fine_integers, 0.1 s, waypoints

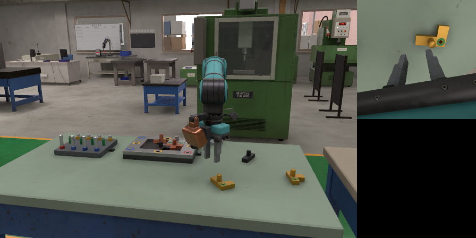R 839 205 944, 0 0 -100, 47 88 0, 34. Camera 1772 459 1331, -90 -36 -26, -37 93 -1
83877,20488,94371,-7645,-30466,75,3448

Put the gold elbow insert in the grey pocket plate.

85550,23324,92418,-7496,-30535,-16,3448
